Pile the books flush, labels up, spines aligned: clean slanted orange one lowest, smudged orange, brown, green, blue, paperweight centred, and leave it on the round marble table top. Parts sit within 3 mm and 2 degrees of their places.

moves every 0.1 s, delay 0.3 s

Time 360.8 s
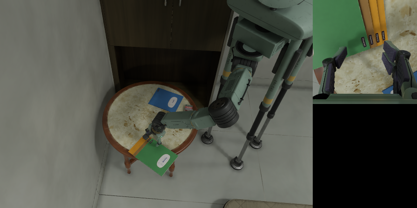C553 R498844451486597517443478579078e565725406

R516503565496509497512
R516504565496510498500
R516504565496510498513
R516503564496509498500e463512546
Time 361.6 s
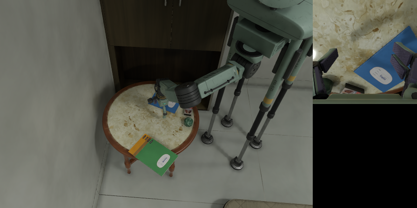C553 R509847504497600505465494593109e533729434

R506523525
R504516511
hold
hold
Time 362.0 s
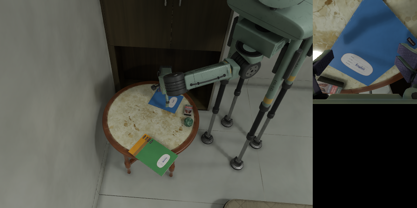C553 R514851526500600500476500597120e522736454

R499499500500501500500
hold
R499502500
R500508500
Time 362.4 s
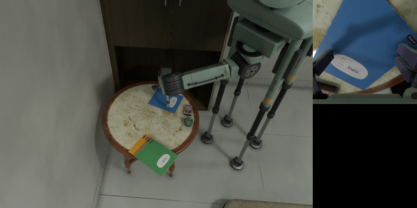C553 R515855529500600500477500597120e521740457

R499511498
R497508491500501500500
R494505480500503500500
R490505467500505500500
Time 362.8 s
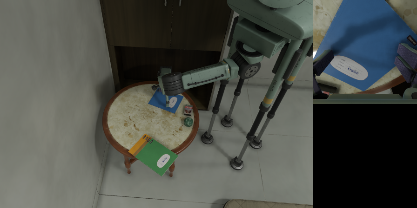C553 R515856529500600500478500597120e521741457

R487505456499506500500
R487505452499508500500
R488505449499509500500e518496464
R491504450498510500500e520499464
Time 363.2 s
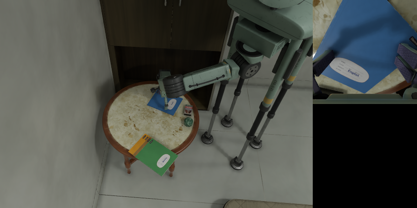C553 R513857523500600501482499598120e523740452

R492504449498509500500e522502465
R494504449498508500500e525505465
R498504450498506500500e525503468
R504504449498504500500
